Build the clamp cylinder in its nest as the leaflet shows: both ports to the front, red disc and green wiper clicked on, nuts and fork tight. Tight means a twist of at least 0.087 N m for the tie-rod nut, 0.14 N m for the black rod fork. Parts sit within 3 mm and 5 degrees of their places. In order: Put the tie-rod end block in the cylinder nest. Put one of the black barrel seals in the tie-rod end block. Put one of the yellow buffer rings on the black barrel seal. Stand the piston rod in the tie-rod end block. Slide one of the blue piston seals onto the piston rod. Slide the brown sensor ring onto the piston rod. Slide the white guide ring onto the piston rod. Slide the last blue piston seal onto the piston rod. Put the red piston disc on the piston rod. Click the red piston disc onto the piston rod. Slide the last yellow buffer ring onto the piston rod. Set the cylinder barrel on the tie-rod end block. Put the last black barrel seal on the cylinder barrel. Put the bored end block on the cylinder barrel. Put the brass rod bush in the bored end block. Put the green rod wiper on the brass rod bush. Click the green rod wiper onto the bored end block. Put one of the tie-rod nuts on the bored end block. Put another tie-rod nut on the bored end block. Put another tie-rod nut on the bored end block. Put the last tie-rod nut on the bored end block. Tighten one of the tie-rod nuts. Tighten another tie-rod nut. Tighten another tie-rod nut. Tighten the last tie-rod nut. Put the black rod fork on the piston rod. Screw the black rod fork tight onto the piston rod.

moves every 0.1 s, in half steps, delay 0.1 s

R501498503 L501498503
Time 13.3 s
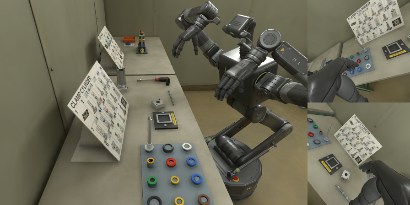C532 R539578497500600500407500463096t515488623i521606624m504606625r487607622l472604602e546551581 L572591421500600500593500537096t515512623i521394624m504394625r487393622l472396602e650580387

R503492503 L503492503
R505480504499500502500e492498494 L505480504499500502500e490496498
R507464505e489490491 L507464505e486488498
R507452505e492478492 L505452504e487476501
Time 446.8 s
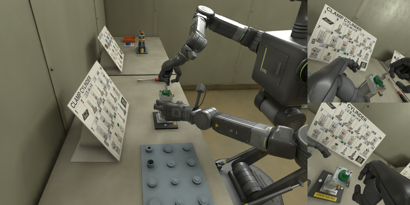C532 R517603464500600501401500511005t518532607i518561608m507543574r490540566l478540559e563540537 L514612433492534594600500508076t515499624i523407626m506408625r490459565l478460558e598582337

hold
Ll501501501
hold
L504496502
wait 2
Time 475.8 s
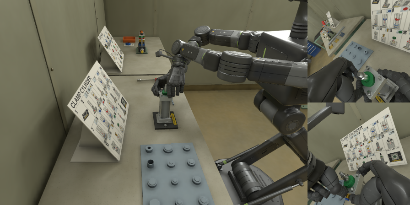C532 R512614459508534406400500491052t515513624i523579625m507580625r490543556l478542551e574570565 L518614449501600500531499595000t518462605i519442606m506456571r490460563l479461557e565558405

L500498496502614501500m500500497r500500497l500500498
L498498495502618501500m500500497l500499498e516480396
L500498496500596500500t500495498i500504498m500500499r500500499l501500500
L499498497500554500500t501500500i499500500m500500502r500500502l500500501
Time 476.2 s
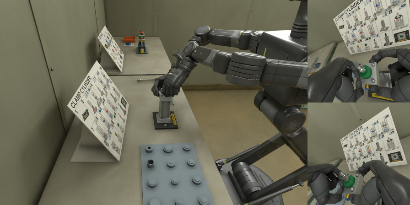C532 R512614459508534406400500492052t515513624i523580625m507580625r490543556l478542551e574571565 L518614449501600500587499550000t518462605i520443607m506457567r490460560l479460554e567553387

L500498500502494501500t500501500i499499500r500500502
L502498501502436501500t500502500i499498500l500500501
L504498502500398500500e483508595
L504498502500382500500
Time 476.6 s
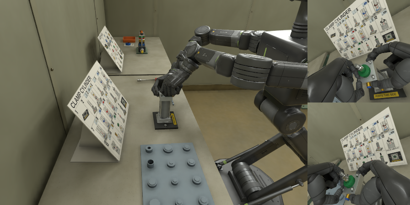C532 R512614459508534406400500492052t515513624i523580625m507580625r490543556l478542551e574571565 L518614448501600501589499546000t517464605i519441607m506457569r490460562l479460555e567553386

Ri499480496m499481494 L504498500500388500500
L505498498498404499500
L505498498498434499500t500500501i500499501m500500505r500500504l500501504
L504498500498466499500t501495499i501503499m500500504r500500503l500500503
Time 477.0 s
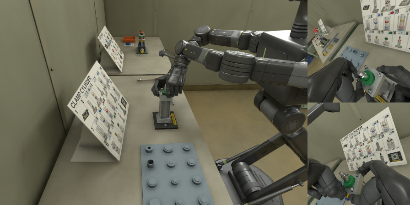C532 R512614459508534406400500491052t515513624i524579625m506580625r490543556l478542551e574571565 L518614449500600501534499594001t517465605i518440607m506457569r490460562l479460556e565557404

L503498497500504500500t501491496i501508496m500499500r500499500l500499500e500496500
L502498496500540500500t502488494i502511494m500500497r500500497l501499497e500484470
L501498494502574501500
L500498496502600501500t501491496i502508496m500500497r500500497l501499498e503474421
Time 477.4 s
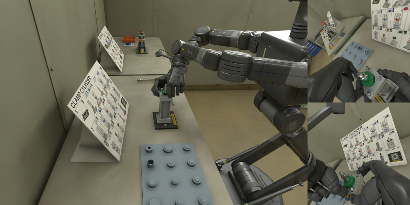C532 R512614459508534406400500491052t515513624i524579625m506580625r490543556l478542551e574570565 L519614449501600500530500595000t518462605i519442606m506456571r490459563l479460557e565557405

L501496494500614500500m500500497r500500497l500500498
L498498495499620502500m500500497l500500498
L499498497501594503500t501495498i500504498m500500499r500500499l500500499e516490418
L499498497502552501500t501500500i499500500m500500502r500500502l500500501
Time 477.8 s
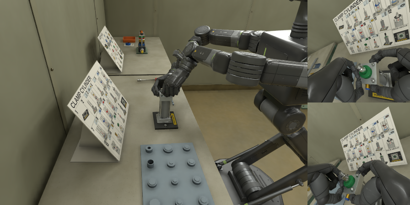C532 R512614459508534406400500492052t515513624i524579625m506580625r490543556l478542551e574570565 L518614449501600500587499549000t517462605i520443607m506457567r491460560l479460554e567553387

L501498498500494500500t500501500i499499500r500500502
L502498501500436500500t500502500i500498499
L504498502500398500500
L504498502500382500500e486522603
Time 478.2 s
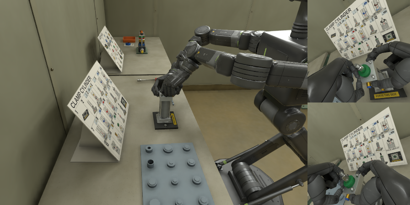C532 R512614459508534406400500492052t515513624i524579625m506580625r490543556l478542551e574571565 L518614448500600500589500546000t517464606i519441607m506457569r491460561l479460555e567553386

L504498502500390500500
L504498500500406500500
L505498498500434500500t500500501i499503502m500500505r499500505l500501505e501514559
L503498497500466500500t500497500i499501501r499500504l500501504
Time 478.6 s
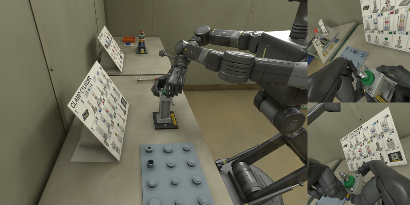C532 R512614459508534406400500491052t515513624i524579625m506579625r490543556l478542551e574570565 L518614449500600501534499594002t517465605i519440606m506457569r491460561l479460555e565558404

L503498497500504500500t501493497i500504498m500500501r499499501l500500501
L503500497500540500500t501489494i501507495m500500497r500500497l501500497
L500498496499574502500t502489494i502508495r500500497l501499497
L499496493500598500500t501490496m500500497r500500497l501499498e503474421
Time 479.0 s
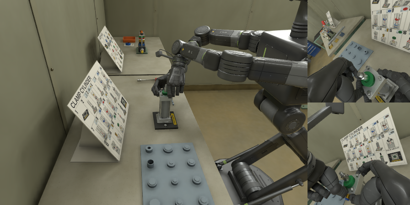C532 R512614459508534406400500491052t515513624i524579625m506579625r490543556l478542551e574571565 L519614449501600500531499595000t518462605i519442606m507457572r490460563l478460557e565557405

L499496493500614500500m500500497r500500497l501499498
L498496495500620500500i501508496m500500497l500500498
L499496497502596501500t501495498i500504498m500500499r500500499l500500499e516490418
L499496497502552501500t501500500i500500499m500500502r500500502l500500501
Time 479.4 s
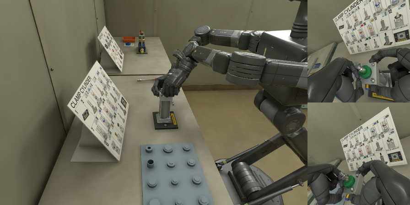C532 R512614459508534406400500492052t515513624i524579625m506580625r490543556l478542551e574571565 L518614449501600500587499549000t517462605i519442607m507457568r490460560l479460554e567553387

L501498498502494501500t500501500i500499500r500500502
L502498501500436500500t500502500i500499499
L504498502500398500500i500499500e483510595
L504498502500382500500
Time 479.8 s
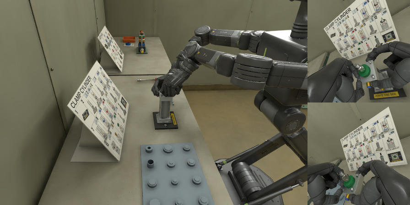C532 R512614459508534406400500492052t515513624i524579625m506580625r490543556l478542551e574571565 L518614448501600500589499546000t517464606i519441607m507457569r490460561l479460555e567553386

L504498502499386502500
L504500500498404499500t501499499
L505498498498434499500t500500501i499501502m500500505r500500505l500501504
L503498497500466500500t501496499i500502500m500500504r500500504l500501503
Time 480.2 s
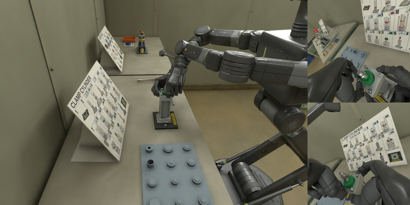C532 R512614459508534406400500491052t515513624i524579625m506579625r490543556l478542551e574571565 L518614449500600500533500594001t517465605i519441606m507457570r490460562l479460555e565558404

L503498497500504500500t501492497i501506497m500499500r500499500l500500501e500494500
L502498496500540500500t501488494i502509494m500500497r500500497l501500497e499482471
L500498496500574500500t501490495r500500497
L500496496502600501500m500500497r500500497l501499498
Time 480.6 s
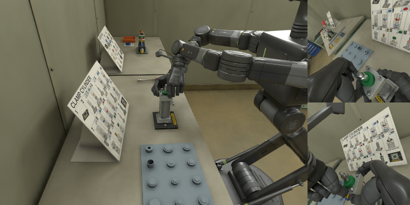C532 R512614459508534406400500491052t515513624i524579625m506579625r490543556l478542551e574571565 L519614449501600500531500595000t518462605i519442606m507456571r490460563l478460557e565557405

L501496494502614501500m500500497r500500497l500499498e509476402
L499496493502620501500m500500497l500500498
L500496496499596502500t501496498i501504498m500500499r500500499l500500499
L499496497499552502500t499500500i500501500m500500502r500500502l500501501
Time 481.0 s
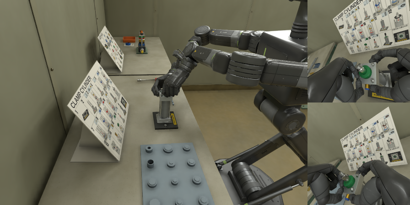C532 R512614459508534406400500491052t515513624i524579625m506580625r490543556l478542551e574570565 L518614449501600500587499549000t518462605i519442606m507457568r490460560l479460554e567553387

L500496500500494500500t500501500i500499500r500500502e499496508
L502498501502436501500t500501500i500498499e488500558
L504498502500398500500i500498500
L504498502500382500500i500499500
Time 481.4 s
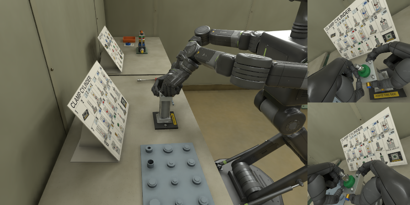C532 R512614459508534406400500492052t515513624i524579625m506580625r490543556l478542551e574571565 L518614448501600500589499546000t517464605i519441606m507457569r490460561l478461555e567553386

L504498500500388500500e492522601
L505500498498404499500
L505498498498436499500
L503498497500468500500
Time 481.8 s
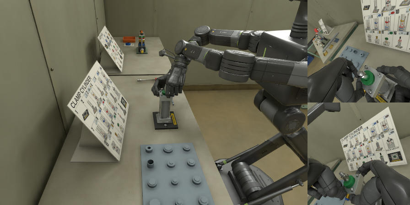C532 R512614459508534406400500491052t515513624i524579625m506579625r490543556l478542551e574571565 L518613449500600500533499594001t518464605i519440607m507457570r490460561l478461555e565557404

hold
Lt500499499
L503498499
Lt500501501i499501501m499500505r500500505l500500505
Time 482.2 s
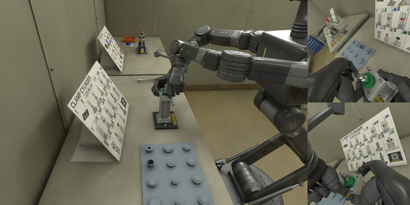C532 R512614459508534406400500491052t515513624i524579625m506579625r490543556l478542551e574570565 L519613449500600500519499598001t518464605i519440607m507457570r490460561l478461555e565558407

Lt500500501i499500501
L502498496500504500500t500497500i500502499m500500502r500499502l501500502
L502498496500526500500t501496499i501503498m500500498r500499498l501500498
L502498496500556500500t501495498i501504498m500500497r500500497e500478459
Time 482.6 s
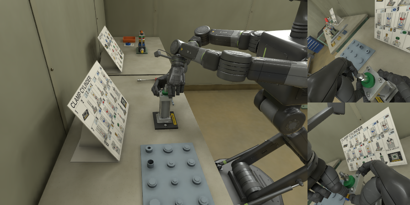C532 R512614459508534406400500491052t515513624i524579625m506579625r490543556l478542551e574571565 L518614449501600500520500598001t518464606i518440607m506457574r490460566l478461559e565558407

L502498496500586500500m500500497r500500497l500500497e505456433
L501498494502606501500t500495498i500504499m500500497r500500497
L501498494502616501500m500500497l500499498
L500498496500614500500
